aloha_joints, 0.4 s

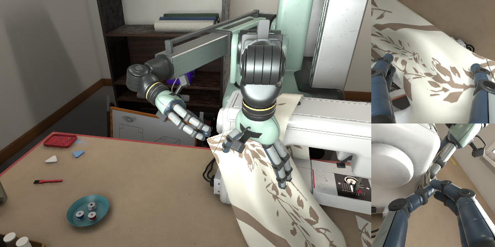R joints -63 88 266 70 -88 -34, 164 549 229, -82 45 -34, 24 83 50, 0, tips 0 -7 146, 12 3 146, -12 8 147. L joints 90 101 71 -1 -114 60, 42 600 193, -2 -22 -97, 87 -48 9, 126, tips 0 75 146, 12 -74 147, -12 -74 147. Torso joints 589. Camera 60 1095 573, 23 -84 -50, -97 -24 -4
[1.576, 1.762, 0.071, -0.022, -1.984, 1.048, 1.00, 0.000, 0.075, 0.146, 0.012, -0.074, 0.147, -0.012, -0.074, 0.147, -1.091, 1.534, 0.266, 1.221, -1.541, -0.586, 0.00, 0.000, -0.007, 0.146, 0.012, 0.003, 0.146, -0.012, 0.008, 0.147, 0.589]

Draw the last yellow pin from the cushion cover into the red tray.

[1.575, 1.762, 0.070, -0.024, -1.984, 1.040, 1.00, 0.000, 0.076, 0.145, 0.012, -0.074, 0.147, -0.012, -0.074, 0.147, -1.083, 1.538, 0.268, 1.221, -1.550, -0.586, 0.00, 0.000, -0.002, 0.144, 0.012, 0.001, 0.145, -0.012, 0.004, 0.145, 0.589]
